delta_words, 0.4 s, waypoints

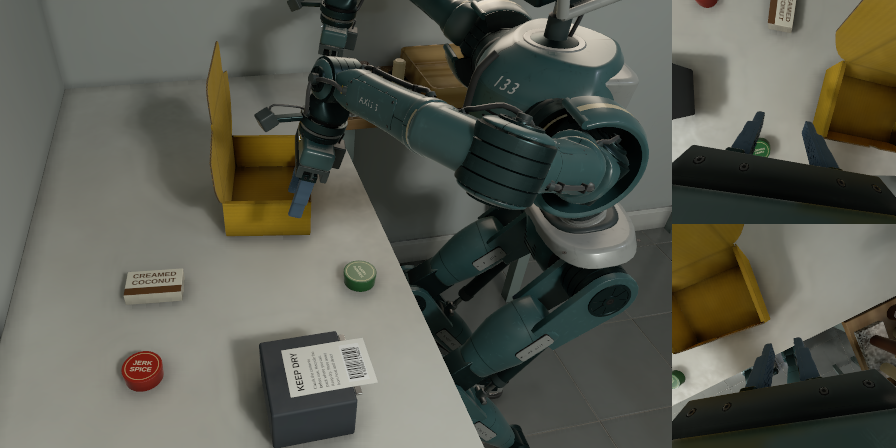R -7 533 1136, -17 99 1, 4 -1 100, 28. L -45 564 769, -28 96 -2, -6 0 100, 53. Base. Camera 718, 2 62 78, 100 -3 0

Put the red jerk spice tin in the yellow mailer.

R right 0 L left 101 down 30 near 125 ccw 9 tipleft 6 open 27 B500500500
